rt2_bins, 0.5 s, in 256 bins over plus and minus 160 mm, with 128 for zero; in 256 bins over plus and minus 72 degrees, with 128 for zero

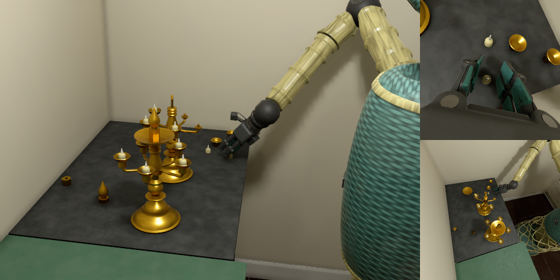R 668 -393 43, 62 -13 -77, -20 -98 0, 39. Camera 98 1031 772, 38 -83 -42, -90 -43 3

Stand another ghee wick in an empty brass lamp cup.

0 129 128 125 128 128 129 219
